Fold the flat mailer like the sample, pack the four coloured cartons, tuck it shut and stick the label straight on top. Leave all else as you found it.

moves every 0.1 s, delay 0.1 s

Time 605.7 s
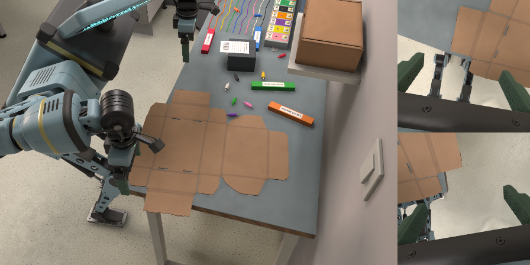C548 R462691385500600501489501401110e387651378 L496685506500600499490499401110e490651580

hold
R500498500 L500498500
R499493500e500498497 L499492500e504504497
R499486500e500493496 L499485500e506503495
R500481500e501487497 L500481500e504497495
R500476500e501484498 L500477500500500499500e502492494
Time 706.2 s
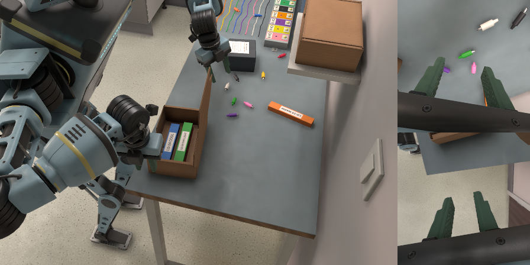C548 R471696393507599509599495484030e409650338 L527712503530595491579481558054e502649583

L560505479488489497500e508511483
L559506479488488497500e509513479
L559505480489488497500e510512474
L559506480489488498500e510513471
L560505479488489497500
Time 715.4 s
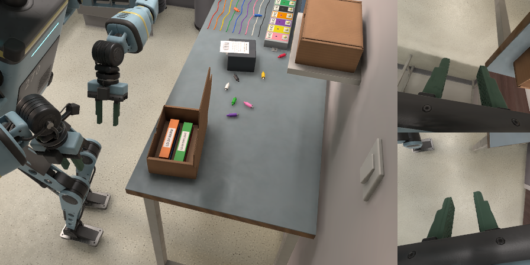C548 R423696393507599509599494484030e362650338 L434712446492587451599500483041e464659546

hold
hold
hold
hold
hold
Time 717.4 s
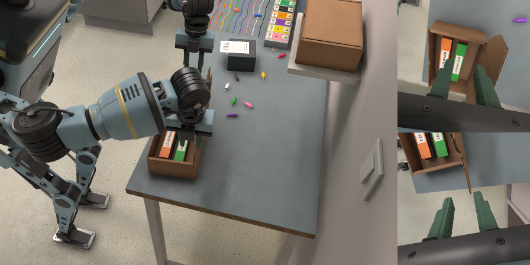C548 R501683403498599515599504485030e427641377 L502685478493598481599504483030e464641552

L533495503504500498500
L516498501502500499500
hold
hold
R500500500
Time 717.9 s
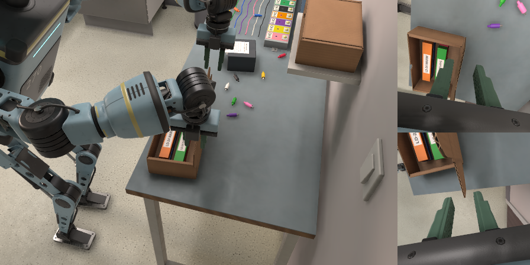C548 R502683403499599514599504485030e428641378 L516683480494599487599504483030e463640539

R500506501 L500505499
R501517504500501501500 L499517499
R501526506 L499527499500500501500
R501529506 L499529498
R500522503500500500496 L498522497500500500470
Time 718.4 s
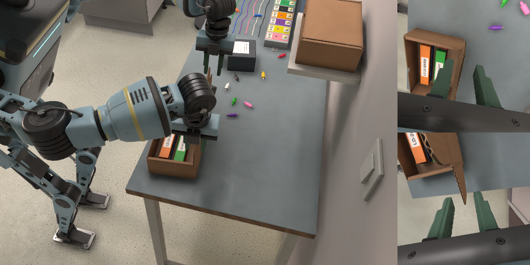C548 R502690405498599514599505484030e429644378 L515689480494599487599504483030e464643540

R499510501 L498510498
R499502501500500500496
R500500500500500500496 L500500500
hold
R500500500500500500496
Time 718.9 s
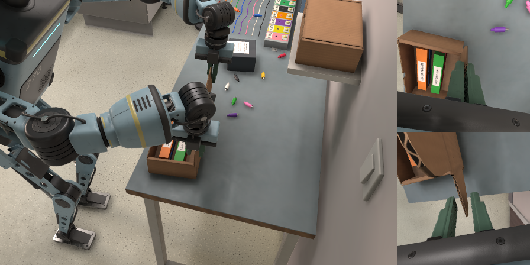C548 R502696406498599514599505484022e429647378 L515695479494599487599504483002e464646541

hold
R500500500500500500496
hold
R500500500500500500496
Re500497500
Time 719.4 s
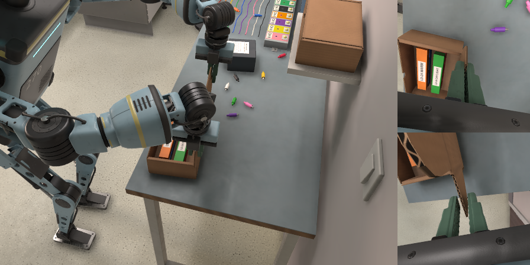C548 R502696406498599514599505484014e429647378 L515695479494599487599504484002e464646541

R500500500500500500497
hold
R500500500500500500497
hold
hold
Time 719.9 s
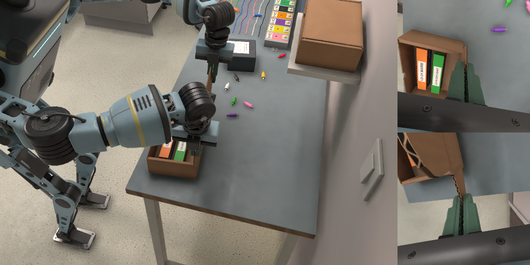C548 R502696406498599514599505484002e429646378 L515695479494599487599504483002e464646541

R499500500500504500506 L498501500500496500500
R495500501500512500500 L495501501501487500500
R491500503499521499500 L491501501501478499500
R488500505499530499500e486495481 L487501500501470498500e499492518
R487500507499535499500e486494483 L485501498501465498500
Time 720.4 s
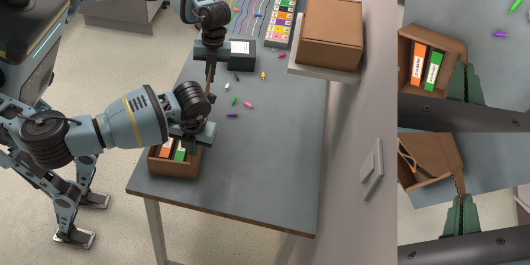C548 R500696406501599513594503466002e426646374 L513695479497599487600503502002e465645545

R487500509499537499500e489494487 L485501496501462499500
R489500511500538499500e490493490 L486501494501461499500
R490500513500539498500 L487502492501461499500
R492501514500539498500 L488502491500461498500
R494501516501541498500 L490502489500459498500
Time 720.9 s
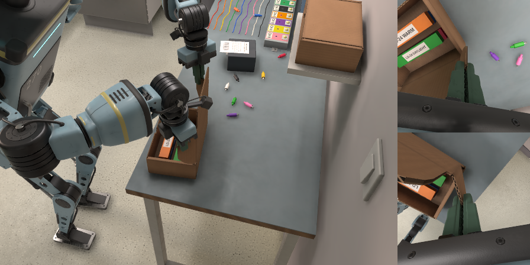C548 R493696411512599506550499414002e420643367 L505695476509599489576500566002e464640550

R496501516501541499500 L492502487500458499500
R499501516501539499500e507494510 L494502487499460499500
R498502513501530496500e503493505 L494504490499469497500e499492487
R493505508500515490500 L492506497498485493500
R489508504498504485500 L489509502498496490500
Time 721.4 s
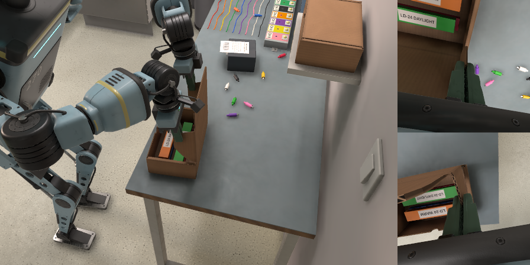C548 R491696419519598496482500402002e422640370 L500695470518598497515500599002e463636543

R486511503497500483500 L487512504498499488500
R486513502497499483500 L487513504498499488500
R488514502497500483500 L489515504498500489500
R489516502497500483500 L490516504498500489500
R490517502497500484500e493511491 L491517504498499488500
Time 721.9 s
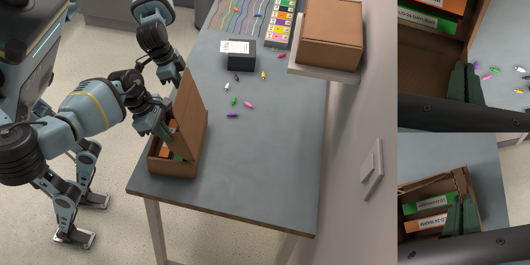C548 R484701420549587491479502402003e415642361 L492700470541591493512502599002e462634549

R491518501497500484500e496514494 L492518504498499488500
R492518501497500484500e498519496 L494518503498500488500
R493519501497500484500e500523498 L495518503499500489500
R495517501497500484500e501524500 L497516503498499489500
R497515500498500488500e501521501 L497514502498499492500
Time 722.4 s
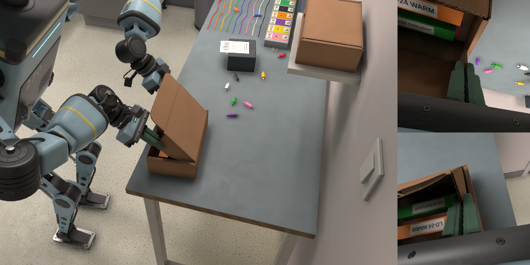C548 R478708421575565487480503402003e413651358 L487708472562578489513503599002e463637548

R499509500e500509499 L499508501500499497500
hold
R501503499500500501500
L502502501
L502502501500500501500
hold
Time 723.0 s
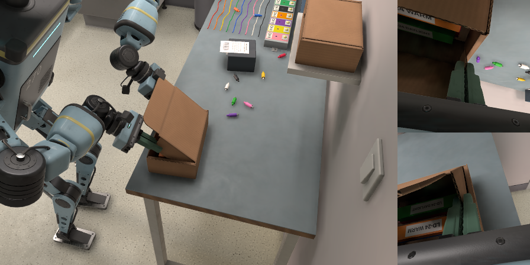C548 R477711422582555486480504402002e413656358 L486711472569572488513504599002e464639546

hold
L501500500500500500500
hold
L501500500
hold
L501500500500500500516
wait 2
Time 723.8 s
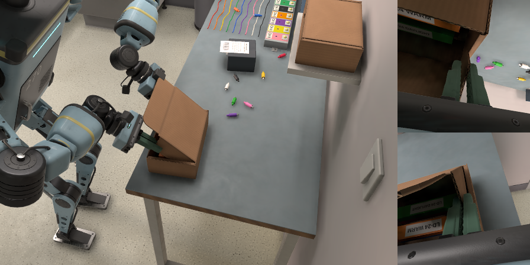C548 R477711422582556486480504402002e413656358 L486711472569571488514504599017e464639546

hold
L498497500500500501500
L492488501500500503500
L486480503
L484479505
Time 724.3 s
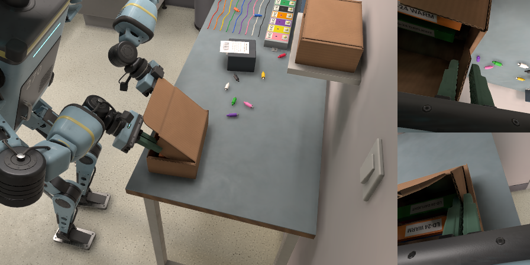C548 R477711422582556486480504402002e413656358 L484708472567573488514504599018e463638547

L487482512501500501512e496484512
L497488531501500504500e493485533
L509490543500500507500
L518483535497498509500
L523473519494495511500
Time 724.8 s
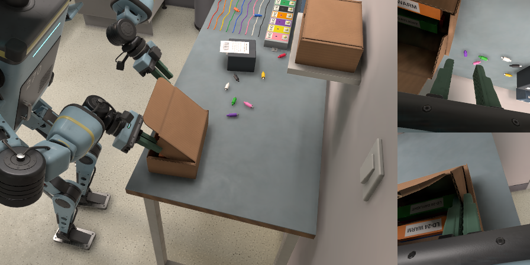C548 R477711422582556486480504402002e413656358 L482699486562578488513505599030e460631561

L527464505492492512500
L527461493490491513540e494489505
L521468479490490514540e500489488
L513477466491490515540
L506485454491489515540
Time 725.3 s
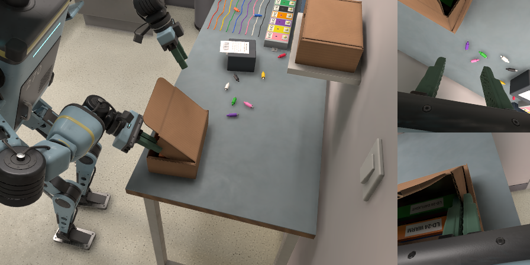C548 R477712422582556486480504402002e413656358 L494681483544588482494523597059e456626570

L501491446491488515540
L499493443492489515529
L498494443492489515500
L496495446492489515500
L491502455492489515500
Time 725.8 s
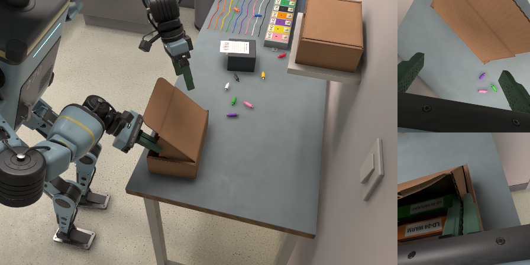C548 R477712422582556486480504402002e413656358 L495676454521594474466532588110e461628544

L480517473493488515500e502513484
L475524489494490513500e504513501
L485516498496494508500e503508506
hold
L500500500
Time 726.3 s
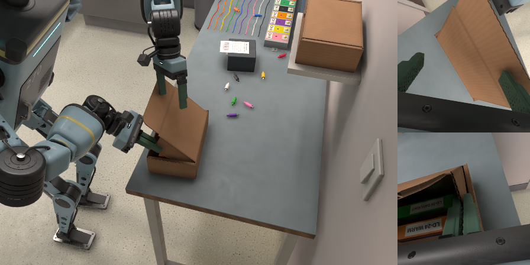C548 R477712422582556486480504402002e413656358 L486683443505594466445531577110e462634535

hold
R500500500500500500500
hold
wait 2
R501500500500500500516
hold
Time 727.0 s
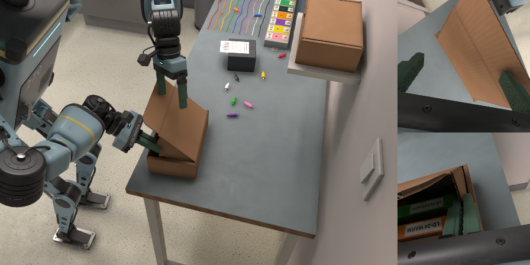C548 R477712422582556486480504402002e413656359 L486683443505594466445531578110e462634536

hold
hold
R498499500500500501500
R490492502501501505500
R482484503502501509500
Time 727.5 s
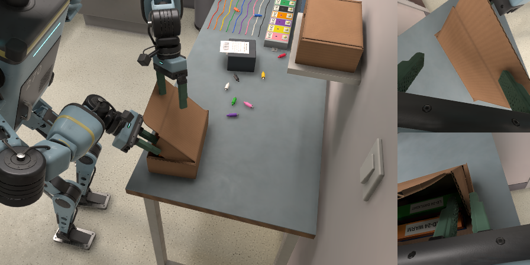C548 R476711422581557486480504402018e413656359 L486683443505594466445531578110e462634536

R480480502502501512500
R482479497503500513512e488477492 L498502500
R486485477503500512500e470481479 L489512502
R491492458502498511500e453490469 L480524504501501500500
R498499461500492510500e457496475 L477530504
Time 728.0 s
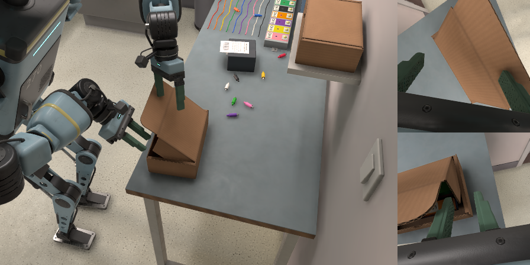C548 R467702416566574488479504402030e406646353 L483686444505594466445531578109e462634537

R505502476498484509500e471496486 L478531504
R513505490495476510500 L480530503
R516510496493470511500 L481533502
R517510499494468510500 L480531499
R515509501494468509540 L480528496
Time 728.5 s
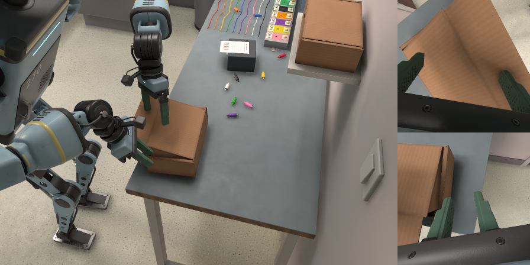C548 R472704407552585506519496402030e393644346 L472703445505594467446531578110e463640539

R513509503495469507540 L487527498502500501500
R513510504497469506540 L496524501503499502500
R512510506498468505540 L500515502502499502500
R510511508499468503533e517506509
R508511511501468502500e518509510 L500500501
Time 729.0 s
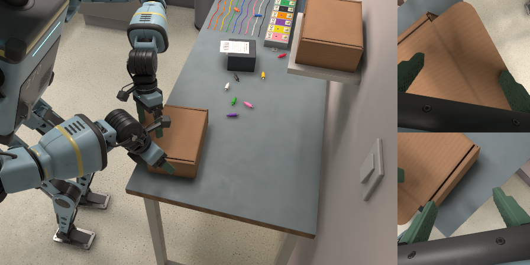C548 R479710409531592526571496430089e399645349 L467715445503595470445527579110e464645536

R507511511502468502500e519513511
R507511511502467501500e520513513
R506511510502470501500e520513514
R504506507502481500500e512508509
hold
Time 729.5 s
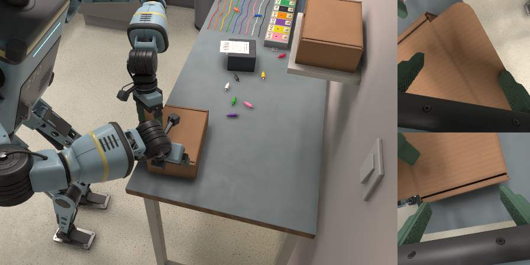C548 R483716415508591541598500480100e410651356 L467715445503595470445527579110e464646537

R500500500
hold
R501502501
R502511505
R502520509 L500502499499500500500
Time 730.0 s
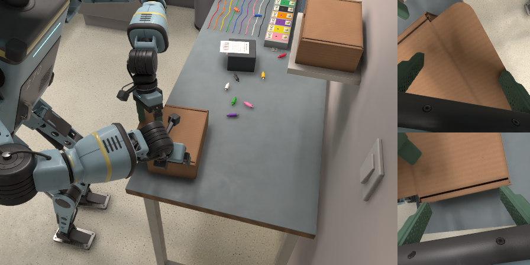C548 R483717416508591542598500482100e411652357 L467715445503595470445527579110e464646537

R502519507 L501508499496501498500
R501514503 L502515500493501495500
R501514501 L503517501490501493500
L504515501488502493500
R500514501 L506511500489503493500e501509517
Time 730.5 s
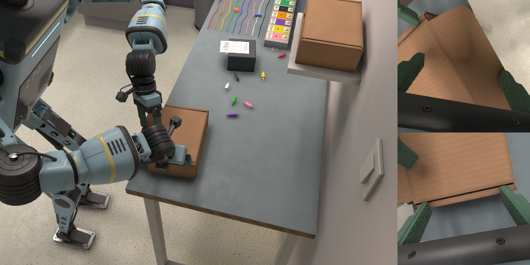C548 R484721418507590543598501482101e413655359 L468719445510591459449540576109e465649541

R500514501498500500500 L511506499490502493500e500507514
L515502498491502494500e500506513
L517500498492502495500
L507508501491502493500
L500518504490503490500
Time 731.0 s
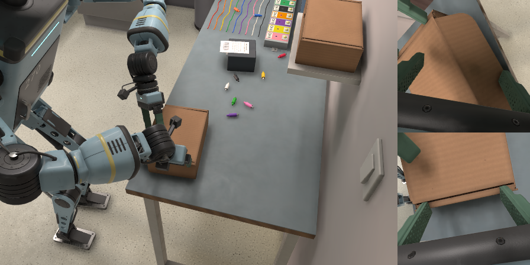C548 R484721418507590542598501482101e413655359 L471720445516581444456557570110e465652548

L505516503492503492500
L515505499
L514491497
L511479497e501483500
L508474498e501479501
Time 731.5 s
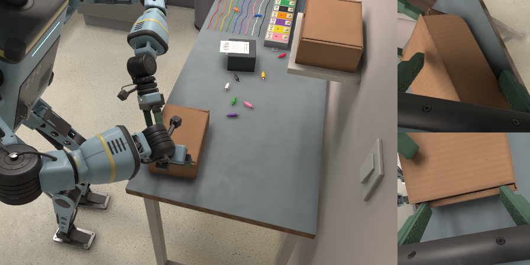C548 R484721418507590542598500482100e413655359 L472721446520575437462565566110e464658553

L507474498500500499500e500480501
L510475497501499500500e499480499
L512479497502499500500e499481496
R500514502499500500500 L516488496504499502500
L520497495506499503500
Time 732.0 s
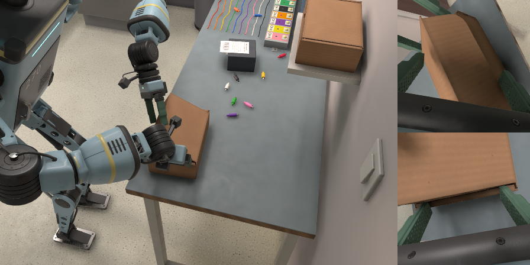C548 R484721417507590542598500483100e413655359 L475709445520577439461563567110e464647553

L523501494507498504500
L522506494509497506500
L517508494512497509500
L510509495515497510500
L506509496516498510500
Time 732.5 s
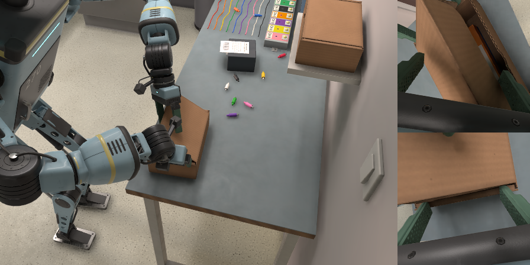C548 R484721417508590543598500483100e413655358 L484711442511589456450544575110e464645542

L503509497515498509500
L499509498516498506500
L494511500519499503500
L487511501519500501500
R500512501 L479510503517501501500
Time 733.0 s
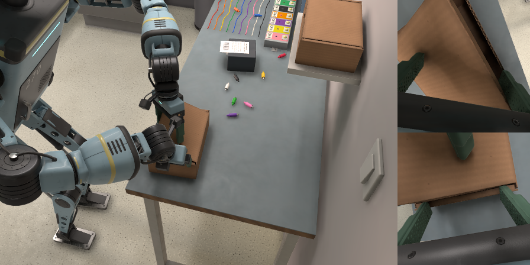C548 R484721417507590542598500483100e413655358 L482715442502599484443514581110e462645524

R499501498 L472512505513502502500
R498488493 L472510505508502502500
R497474483e490485492 L481507504504501501500
R495468476 L489506502
R496480483 L494507501
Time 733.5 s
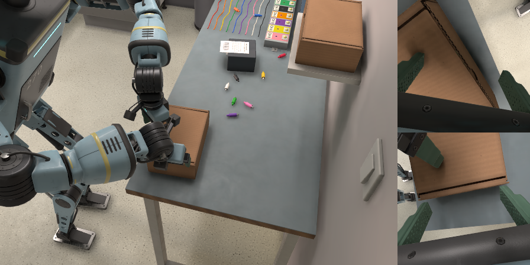C548 R483713412508591542598500482100e411652356 L471719444501600499443501582110e460644517

R499494494 L496508501
hold
L498504501
Le499500496
hold
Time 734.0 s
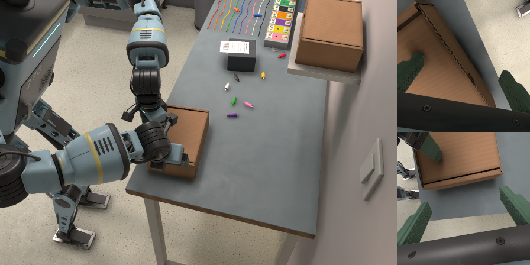C548 R482710409508591542598500482100e408650354 L470721444501600499443502582110e460644517

hold
hold
hold
R505493524485501498496 L499482507501499501460
R509487543472503497500 L502464515501496501460
R507488534479502497496 L514467533500490500460
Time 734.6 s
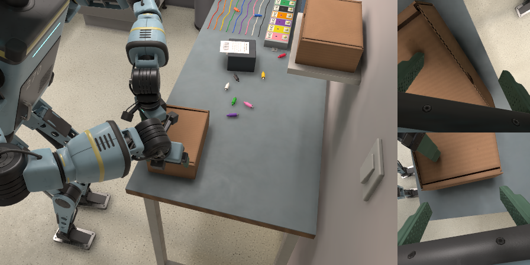C548 R483709413508594534598498482097e411647357 L469718444501600499443501582108e460642519

R502497512492501499500 L521483549499485499460
R500501499499501500496 L524491554498483497460
L524491554498482497465
R500500500500500500496 L525491556498482498500e497487553
R500500501 L525491557498482498500e494490551
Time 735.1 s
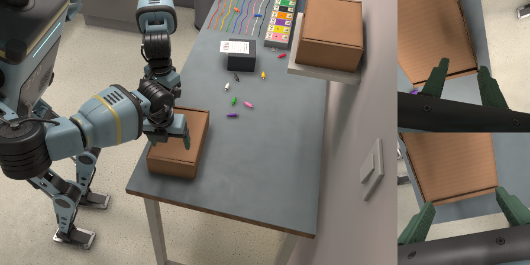C548 R485706421512598515598491480089e418640365 L480707469506600497423506564036e462632544

R500500500500500500496e500497500 L525491555498482497500e492495550
Re500496500 L525492556498482497500e489496548
R500500500500499500496 L525492556498482497500
L525492556498483497500
R500500500500500500496 L525493557498484494500
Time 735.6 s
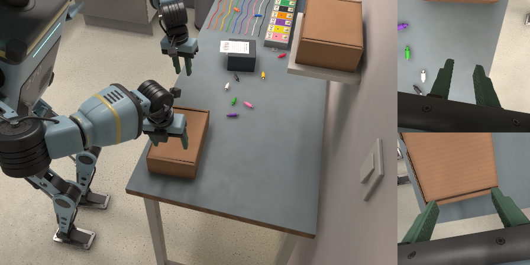C548 R484706421512598515598491481077e418640365 L493702500512599495407513533029e457629571

R500500500 L525496557498486491500
R500500500500500500496 L525500556498489487500e477504541
L526502556497492483500
R500500500500500500496 L525506556497495479500e470522546
L524508556498498475500e466531546
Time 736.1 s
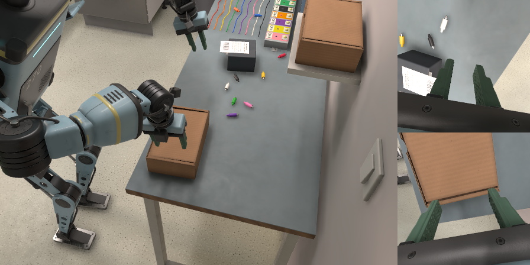C548 R485706421512598515598491481069e418640365 L507700532533594495406533509029e444632595

R500500501500500500496 L524509556498499472500e462538544
L523508552499499473500e463535536
R500501500500500500496 L514504532500500483500
L505501510
R501499499500500500496
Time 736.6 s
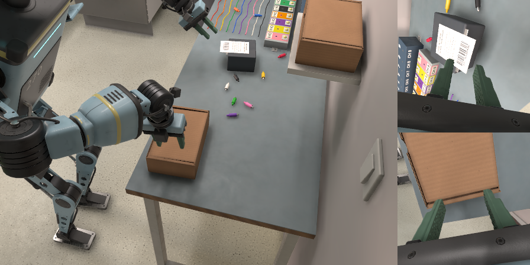C548 R484707422512598515598491481057e418640365 L518705559570571494429570506029e426648615

hold
R500500500500500500496
hold
R500500500500500500496
L500500500
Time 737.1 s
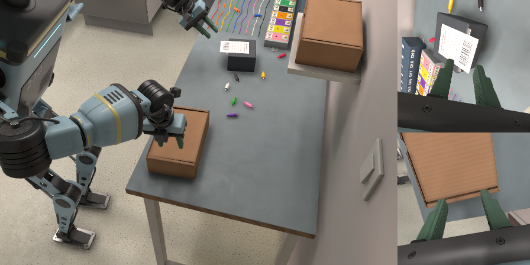C548 R485706421512598515598491481049e418640365 L518704559570571494429571506029e426648615

R500500500500500500496
hold
R500500500500500500496
hold
R500500500500500500496
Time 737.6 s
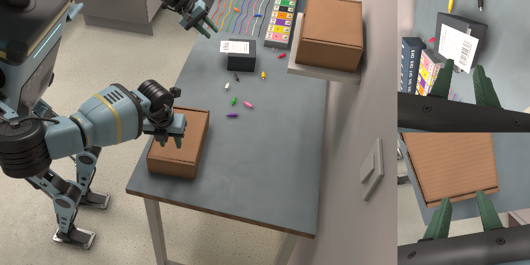C548 R485706421512598515598491481037e418640365 L518704559570571494429571506029e426648615

hold
R500500500500500500496
hold
R500500500500500500496
hold
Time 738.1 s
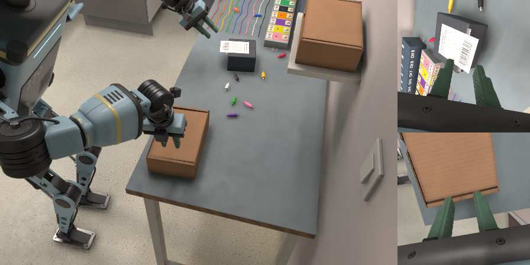C548 R485706421512598515598491481029e418640365 L518704559570571494429571506029e426648615

R500500500500500500496
hold
R500501500500500500496
hold
R500500500500500500496
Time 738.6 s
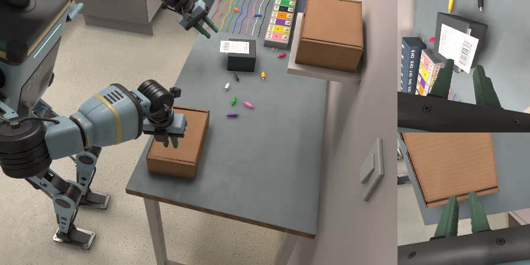C548 R485706421512598515598491481017e418640365 L518704559570571494429571506029e426648615

hold
R500500500500500500497
R500500500
R500500500500500500497
hold
